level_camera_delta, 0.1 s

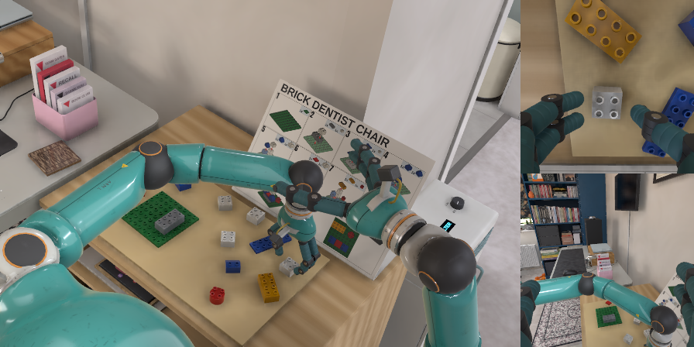R 153 638 729, -61 7 79, 79 -3 61, 126, tips 0 -75 146, 12 74 147, -12 74 147. L 168 1090 947, 0 100 -1, -74 1 68, 44, tips 0 31 145, 12 -30 147, -12 -30 147. Base. Camera 1140, 6 67 74, 100 -9 0

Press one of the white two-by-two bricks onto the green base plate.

Rt500500500 L500516499500500500501t500499500i500501500m500500500 B500500500
